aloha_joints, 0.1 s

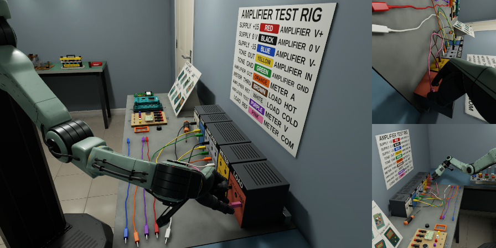R joints 3 47 52 52 -88 -144, 813 143 89, 65 37 -66, -58 81 -12, 10, tips 19 36 149, 21 77 150, 8 53 89, -14 48 79. Torso joints 571. Base. Camera 944 -335 576, -44 78 -44, 87 49 1
[0.048, 0.813, 0.915, 0.907, -1.531, -2.522, 0.08, 0.019, 0.036, 0.149, 0.021, 0.077, 0.150, 0.008, 0.053, 0.089, -0.014, 0.048, 0.079, 0.571, 0.000, 0.000, 0.000]

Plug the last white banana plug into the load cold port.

[0.047, 0.729, 1.120, 0.884, -1.528, -2.343, 0.06, 0.019, 0.038, 0.149, 0.021, 0.076, 0.150, 0.008, 0.053, 0.089, -0.014, 0.048, 0.079, 0.571, 0.000, 0.000, 0.000]
